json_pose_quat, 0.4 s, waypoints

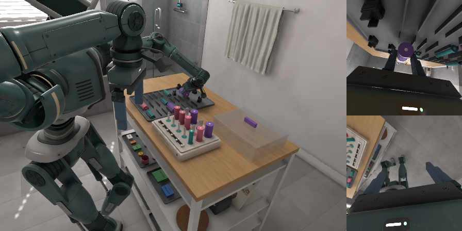R 349 -227 379, 0 0 -100, 0 -100 0, 110. L 407 560 66, -44 54 -72, -77 -63 -1, 36. Base. Camera 518 -667 662, -12 84 -53, 98 18 5
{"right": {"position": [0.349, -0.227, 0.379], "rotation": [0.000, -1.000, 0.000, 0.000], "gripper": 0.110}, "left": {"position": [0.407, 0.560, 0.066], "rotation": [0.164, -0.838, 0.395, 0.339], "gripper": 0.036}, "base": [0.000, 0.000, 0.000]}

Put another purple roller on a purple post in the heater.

{"left": {"position": [0.425, 0.492, 0.136], "rotation": [0.077, -0.893, 0.416, 0.154], "gripper": 0.001}}
